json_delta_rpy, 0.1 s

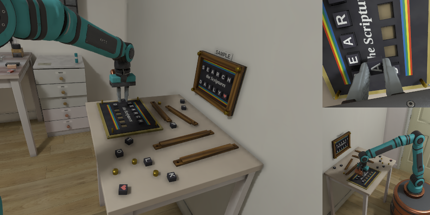R 421 580 843, 1 0 -100, -97 -25 -1, 22. Camera 390 -291 1246, 22 87 -45, 97 -20 9

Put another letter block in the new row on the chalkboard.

{"arm": {"position": {"x": -3.7, "y": -1.0, "z": -7.1}, "rotation": {"roll": -0.1, "pitch": 0.4, "yaw": -0.9}, "grip": 0.00}}
